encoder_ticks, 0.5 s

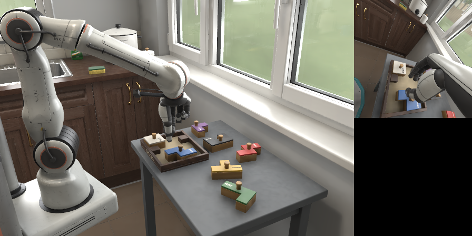R joints 36 -9 127 23 75 -123, 438 -94 101, 2 2 -100, 70 72 3, 36, tips 21 38 177, 33 95 178, 9 95 178, -14 57 94, -30 56 85. Torso joints 330. Camera -263 -865 616, 64 66 -40, 71 -70 -3
2452,1942,3496,2308,2897,649,36,21,38,177,33,95,178,9,95,178,-14,57,94,-30,56,85,330

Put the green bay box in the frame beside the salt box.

2640,2087,3341,2239,2991,540,35,22,38,177,33,95,178,9,95,178,-14,57,94,-30,56,84,330
